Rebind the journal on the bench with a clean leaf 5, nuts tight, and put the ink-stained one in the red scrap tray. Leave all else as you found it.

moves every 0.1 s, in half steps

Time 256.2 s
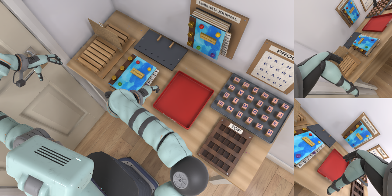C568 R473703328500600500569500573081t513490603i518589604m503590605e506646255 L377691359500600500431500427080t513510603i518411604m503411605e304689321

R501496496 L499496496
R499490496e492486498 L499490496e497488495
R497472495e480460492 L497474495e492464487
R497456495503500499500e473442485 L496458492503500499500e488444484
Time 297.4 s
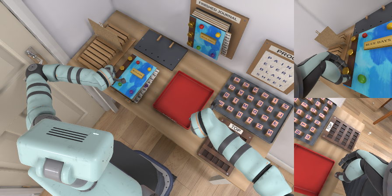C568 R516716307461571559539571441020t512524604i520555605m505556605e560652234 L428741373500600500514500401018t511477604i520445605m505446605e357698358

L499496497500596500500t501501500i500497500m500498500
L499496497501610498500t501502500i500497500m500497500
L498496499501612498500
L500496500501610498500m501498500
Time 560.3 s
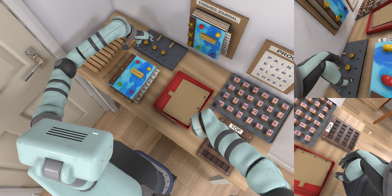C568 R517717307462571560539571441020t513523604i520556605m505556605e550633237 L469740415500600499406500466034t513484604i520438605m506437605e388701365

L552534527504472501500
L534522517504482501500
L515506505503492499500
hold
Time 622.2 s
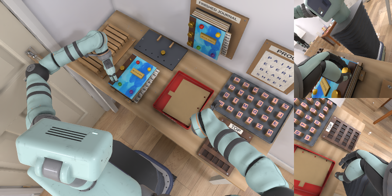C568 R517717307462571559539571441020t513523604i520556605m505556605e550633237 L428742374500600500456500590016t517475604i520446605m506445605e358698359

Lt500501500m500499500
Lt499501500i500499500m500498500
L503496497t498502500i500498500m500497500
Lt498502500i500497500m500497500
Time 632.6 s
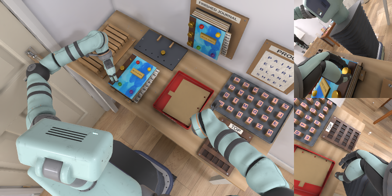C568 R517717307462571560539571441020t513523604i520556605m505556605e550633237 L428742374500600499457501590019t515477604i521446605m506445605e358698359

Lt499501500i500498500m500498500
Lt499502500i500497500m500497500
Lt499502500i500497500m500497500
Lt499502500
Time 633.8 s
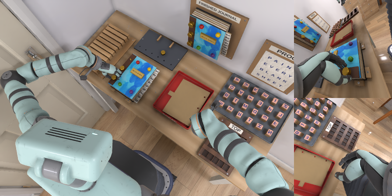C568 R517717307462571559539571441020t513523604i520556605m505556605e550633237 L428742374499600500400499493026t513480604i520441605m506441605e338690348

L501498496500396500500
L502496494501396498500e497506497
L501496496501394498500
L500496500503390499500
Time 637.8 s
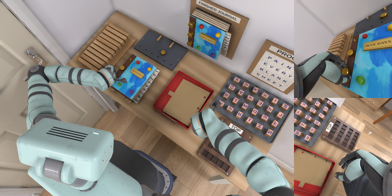C568 R517717307462571559539571441020t513523604i520556605m505556605e550633237 L428742374501600501521501402019t512477604i520445605m505444606e358700358

L497496497t503475491i498512496m499514494
Lt504468485i498516494m499517492
L501496498497522501500t502476490i499512496m499513494
L499498497497564501500t501483493i499508497m500510496
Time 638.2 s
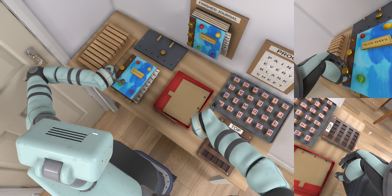C568 R517717307462571560539571441020t513523604i520556605m505556605e550633237 L428742373500600499508499400015t513474604i520447605m505446605e357701358

L499498497500596500500t501485495i498507498m500509497
L499496497503608499500t501486495m500508497
L499496497501610498500t501484495m500509496
L501498498498610499500t501483494i499508497
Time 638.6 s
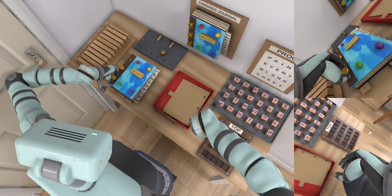C568 R517717307462571560539571441020t513523604i520556605m505556605e550633237 L428742373499600499433499426016t513475604i519446605m505445605e340695348

L501498498498610499500i499509497m500510496
L501496498501610498500t501482494
L500496500501608496500t502480493m499511496
L500496500501608498500t502479492i499509497e529536520
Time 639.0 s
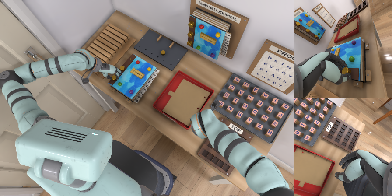C568 R517717307462571560539571441020t513523604i520556605m505556605e550633237 L428742374500600500400500499016t514475604i520447605m505446605e337688347

L501496498501610498500t501480492m500510496
L503496499498610499500t500480493m500509496
L503496499500610500500
L503496497500610500500t500481493i498508497
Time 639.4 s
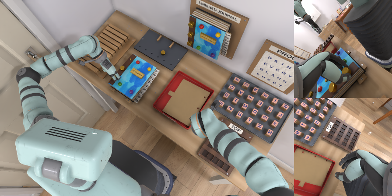C568 R517717307462571559539571441020t513523604i520556605m505556605e550633237 L428742374501600499431501573015t514475604i520447605m505447605e349697355

L503496497502592501500t500489497i499505499m500505498
L503496497502548501500t500499500i500501500m500501500
L501496496501494503500t499501500i500499500m500499500
L499496496501440503500t499501500i500499500m500498500
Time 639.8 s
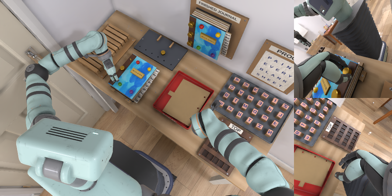C568 R517717307462571559539571441020t513523604i520556605m505556605e550633237 L428742374501600499451501587018t515477604i520446605m505446605e357698359

L499498497501404503500t499501500i500498500m500497500
L499498497499394502500t500501499i500497500m500496500
L499498497500392500500t500501499
L499498497502390501500i500499500
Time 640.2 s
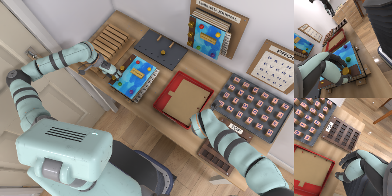C568 R517717307462571560539571441020t513523604i520556605m505556605e550633237 L428742374500600499404500529023t514479604i520443605m505443605e342693351

L499498497502392501500t500501500m500499500e460454475
L501496496501396498500t499501501i500499500
L502496494501396498500m501499500
L501498496502394501500
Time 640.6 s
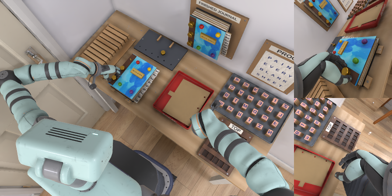C568 R517717307462571560539571441020t513523604i520556605m505556605e550633237 L428742373500600499419499442026t513480604i520442605m505441605e336686347

L501496498502390501500i500499500
L500494500503390499500
L500496500502390501500t500495500i500503500m500504500
L501498498501390503500i500504500m500505500
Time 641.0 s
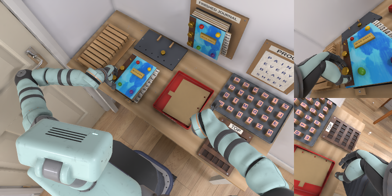C568 R517717307462571560539571441020t513523604i520556605m505556605e550633237 L428742373501600499489499401023t513478605i520443605m506443605e347698353

L503496499503426503500t500495500m500505500e573528534
L503494499501510503500t500497499i500501500m500501499
L499496496499580502500t502481494i499507498m499508497
L497496497502606501500t504469486i498513495m499514493
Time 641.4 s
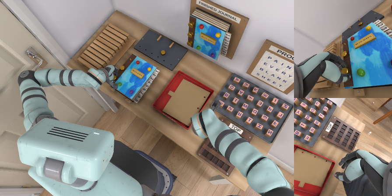C568 R517717307462571560539571441020t513523604i520556605m505556605e550633237 L428742373500600499472499404016t514474604i520446605m505444605e348700353

L496496499502612501500t503469485i498514495m499516493
L498496499500612500500t501471486i498514495m500517492
L500496500500610500500t500474488i498513496m500516493
L499496502501610498500t499476489i498511496
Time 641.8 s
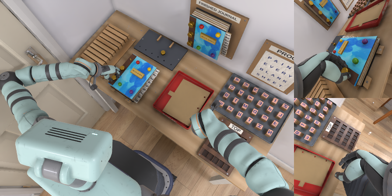C568 R517717307462571560539571441020t513523604i520556605m505556605e550633237 L428742373499600500409499458014t515473604i521448604m506445605e336689347

L499496502501608498500t499478491i498508497m499512495
L501494503499608497500t498482493i498506498m499510496e529536520
L504494501499610497500t497485495i498504499m499508497
L504496501499610497500t497487496
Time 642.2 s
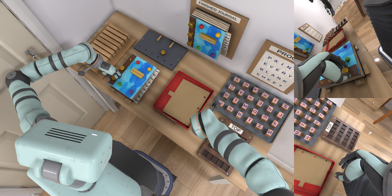C568 R517717307462571560539571441020t513523604i520556605m505556605e550633237 L427742373500600500407500537015t515474604i520447605m505445605e341693350

L504496499498610499500t496488496i499504499m500507498
L505494497498612499500
L505494497500594500500t497493498i500503499m500504499
L505494497500552500500t500498500i500501500m500501500
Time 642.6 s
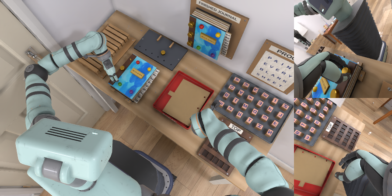C568 R517717307462571559539571441020t513523604i520556605m505556605e550633237 L428742374500600500454501589016t515475604i520446605m505445605e357698359

L503494497500518500500t500501500i500499500m500499500
Li499498500m500498500
L503496497t499501500i499498500m500498500
Lt499502500i500497500m500497500
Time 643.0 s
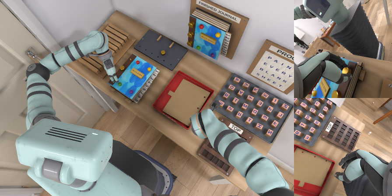C568 R517717307462571560539571441020t513523604i520556605m505556605e550633237 L428742374500600499457501590021t516477605i520444605m505443605e359698360

Lt499502500i500497500
Lt498502499i500498500m500499499
L499496496500484500500i500501500
L499496496500442500500t499500500i500501500
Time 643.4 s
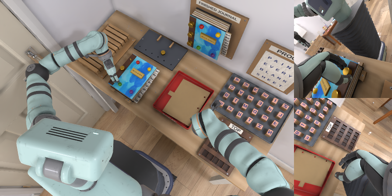C568 R517717307462571560539571441020t513523604i520556605m505556605e550633237 L428742374500600499447501585025t515480604i520442605m505442605e358698359

L499498497499406502500t500499500
L496496499500392500500t501499500
L498496499501390498500
L499498497502390501500t500501500
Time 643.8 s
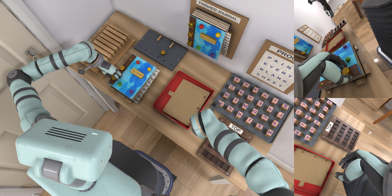C568 R517717307462571560539571441020t513523604i520556605m505556605e550633237 L428742374499600500402499520024t515479604i520443605m505442605e342693351

L501498498502390501500t499501500i500499500
L501496496501396498500t498501500e476474482
L502496494501398498500
L501498496501394498500i500499500
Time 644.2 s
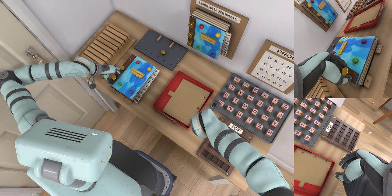C568 R517717307462571560539571441020t513523604i520556605m505556605e550633237 L428742373499600499417499444025t514480604i520442605m505442605e336687347

L501498498501390498500
L500496500503388499500m500499500
L500496500502390501500t499497500i500503500m500503500
L501496498501390503500t499496500i500504500
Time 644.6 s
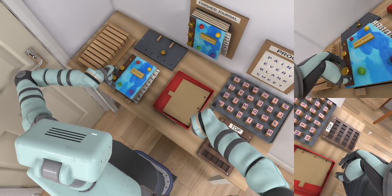C568 R517717307462571560539571441020t513523604i520556605m505556605e550633237 L428742374501600499487499401023t513479604i520443605m505443605e347699352

L503494497503420503500i500504500
L503494499501502503500t500496500i500504500m500504500
L499498497499574502500t501490498i499504499m500504499
L495498496502606501500t503474489i498511496m500511495
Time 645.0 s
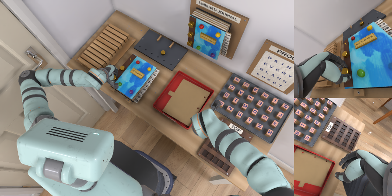C568 R517717307462571560539571441020t513523604i520556605m505556605e550633237 L428742374500600499484499401018t513476604i520446605m505445605e349701353

L497496497502612501500t504464481i498517493m499517492
L498498499500612500500t502468484i498516494m499516492
L500498500499612497500t501471486m500518492
L499496502501610498500t500474488i497513495m501517493
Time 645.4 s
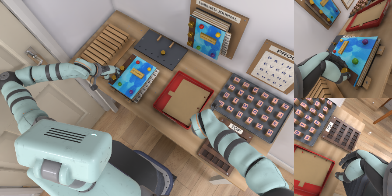C568 R517717307462571560539571441020t513523604i520556605m505556605e550633237 L428742373499600499410499456013t515473604i520449604m506445605e337689347

L499496504501608498500t500476489i498511496m500513494e510498509
L501496503499608497500t499480492i498508497m499511496
L503494503499608497500t498484494i499506498m499509497
L504494501499610497500t497487496i499504499m500507498
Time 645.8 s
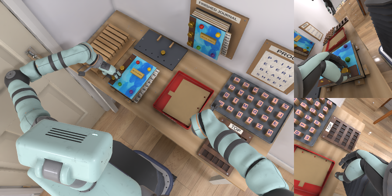C568 R517717307462571560539571441020t513523604i520556605m505556605e550633237 L427742373499600500406500535015t515474604i520448605m505445605e341692350

L504496499499612497500t496488496i499504499
L504496499501610498500
L504494499500596500500t497492497i499503499m500504498
L507494498500558500500t500498500i500501500m500501500
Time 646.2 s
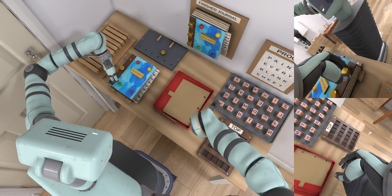C568 R517717307462571559539571441020t513523604i520556605m505556605e550633237 L427742374500600499454501589016t515475604i520447605m505445605e356697359

L505496497500506500500t500501500i500499500m500499500
L503496497500448500500t500501500i500499500m500499500
L501496496500408500500t499501500i500498500m500498500
L501496498500394500500t499501500i500498500m500497500
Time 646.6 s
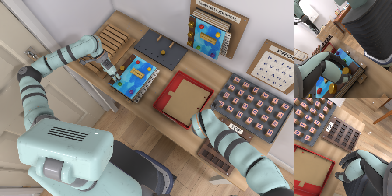C568 R517717307462571560539571441020t513523604i520556605m505556605e550633237 L428742374499600500420500560021t515478604i520445605m505443605e350696356

L501496498501392498500t500502500i500497500
L499496497501392498500i500498500
L499498497500392500500i500499500e458458472
L501498496500394500500t499501500i500499500
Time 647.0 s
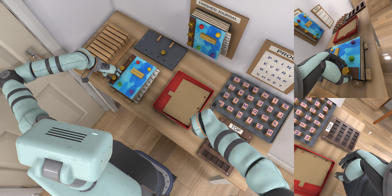C568 R517717307462571560539571441020t513523604i520556605m505556605e550633237 L428742374499600500402499482025t515480604i520443605m505441605e338688348

L502496494501396498500
L501498496501394498500t498501500i500499500
L501496498503392499500
L500494500502390501500
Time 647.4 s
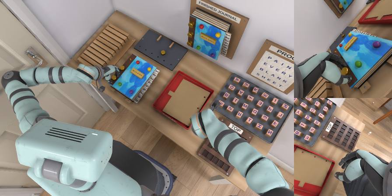C568 R517717307462571560539571441020t513523604i520556605m505556605e550633237 L428742373500600499445499416026t513480604i520442605m505441605e339691348

L500496500502388501500t499497500i500503500m500503500
L500498500501390503500t500495500i500505500m500504500
L503496499501402503500m500504500
L503494499503444503500t500499500i499500500m501500500
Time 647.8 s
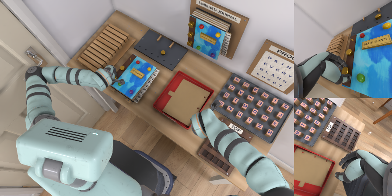C568 R517717307462571559539571441020t513523604i520556605m505556605e550633237 L428742374501600500517500402020t513477604i521445605m505444605e356700357

L501494498503482503500t501489497i499505499m500505498
Lt502476491i498511496m499512495
Lt504468485i498516494m499516492
Lt503471487m499515493
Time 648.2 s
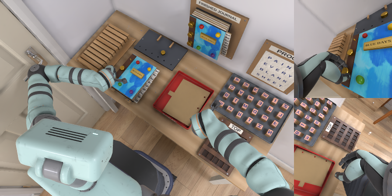C568 R517717307462571560539571441020t513523604i520556605m505556605e550633237 L428742373500600501521501402015t514474604i520447605m505445605e359700359

Lt503472488m500516493
L499496497498528499500t502474489i498513496m499515494
L497498497498572499500t501481493i498508498m500511496
L496498499500600500500t500486495i498505498m500508497
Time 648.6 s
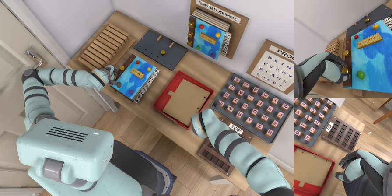C568 R517717307462571560539571441020t513523604i520556605m505556605e550633237 L428742373500600499486499401015t514474604i521447605m505445605e352701355

L498496499502610501500
L499498497501612498500t499487496i499506498
L501498498499612497500
L500498500501610498500t499485495i499507498m499509496
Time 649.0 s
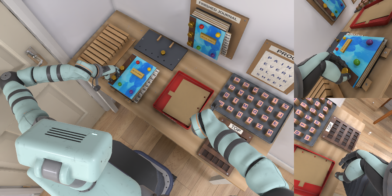C568 R517717307462571560539571441020t513523604i520556605m505556605e550633237 L428742373499600499416499445015t514475604i520448605m505445605e337690347

L500496500501608498500t500484494m499510496e497478501
L499496502499606497500t500483494m500509497
L501496503499608497500t500482494i498507498
L502496501499610497500t499480492i498508497m500510496
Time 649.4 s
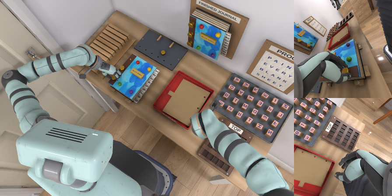C568 R517717307462571560539571441020t513523604i520556605m505556605e550633237 L428742374500600500403500523015t515475604i520447605m505446605e339690349

L503496499499610497500
L504496499498610499500t498481493
L505496497500610500500t498482494i499508498m500509497
L505496497500582500500t498491498i500504499m500504499
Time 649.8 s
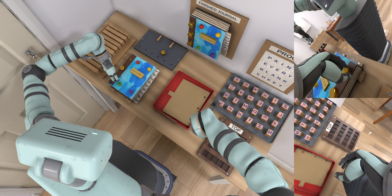C568 R517717307462571559539571441020t513523604i520556605m505556605e550633237 L428742374501600500449501586015t517475604i520447605m505446605e354697358

L505494497500538500500t499500500i500501500m500499500
L503496497499482502500t498501500i500499500m500498500
L501496496499428502500t497501500i499499500m500497500
L501496496500400500500t497501500i499498500m500497500
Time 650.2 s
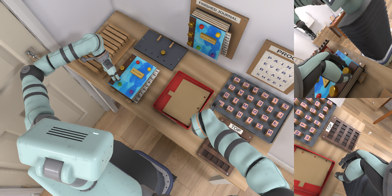C568 R517717307462571560539571441020t513523604i520556605m505556605e550633237 L428742374500600500428500569020t516478605i520445605m505444605e353697357

L501498498501394498500t499501500i500498500
L499498497500392500500t500501499
L499496496500390500500m500499500
L501496496500392500500t499501500i500499500e464458476
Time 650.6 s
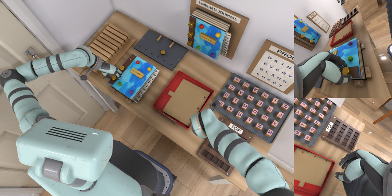C568 R517717307462571560539571441020t513523604i520556605m505556605e550633237 L428742374499600500400499494023t515479604i520443605m505442605e339688349

L502498494501396498500i500499500m500499500
L501498496501396498500t498501500i500498500
L501498498500392500500
L500496500502390501500t499501500
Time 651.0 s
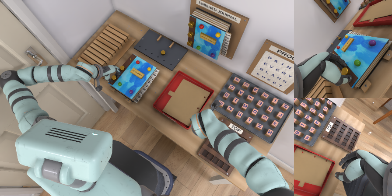C568 R517717307462571560539571441020t513523604i520556605m505556605e550633237 L428743373500600499436499424025t513480604i520442605m505442605e338689348

L500496500502390501500m501499500
L500496500502390501500t499496500i500504500m501504500
L501496498501390503500
L503496499503442503500i500504500
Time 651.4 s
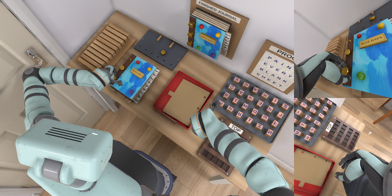C568 R517717307462571560539571441020t513523604i520556605m505556605e550633237 L428742374502600499508499400020t512477604i520444605m506444605e353700356

L501496498503530503500t500501500i499500500m499500500e481512486
L497496497499588502500t502486496i499506498m499506497
L497496497502608501500t503472489i498513496m499513494
L499496497503612499500t505462480i497519492m499519491
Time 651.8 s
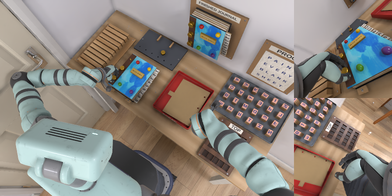C568 R517717307462571560539571441020t513523604i520556605m505556605e550633237 L428742373500600500448500415014t516473603i520446605m504445604e343697350

L500496500500612500500t503466481
L500496500498608499500t500468483i498519492m501519491
L499496502499606497500t497472486i500518493m503516493
L501496503501604498500t494476488i500516494m503513494
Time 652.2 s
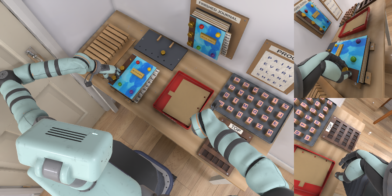C568 R517717307462571560539571441020t513523604i520556605m505556605e550633237 L428743373500600500405499470012t520472603i520447605m504447604e336686347

L502496501501604498500t492479490i499511496m501511495
L503494499498608499500t489484494i498508498m501508497
L503494497498612499500t488488496i499506499m500506498
L503496497498612499500t488490496i499506498m500505498
